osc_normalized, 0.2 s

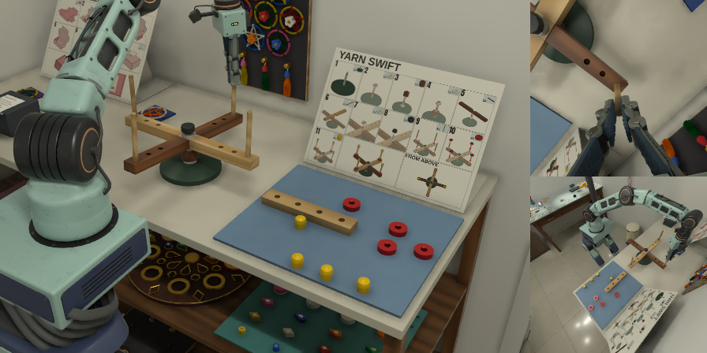R 696 102 968, 2 -5 -100, 63 78 -3, 10. Base. Camera -554 -721 1610, 73 43 -54, 50 -86 0

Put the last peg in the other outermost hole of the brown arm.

[-0.001, -0.001, -0.010, 0.000, 0.000, 0.000, 1.00, 0.000, 0.000, 0.000]
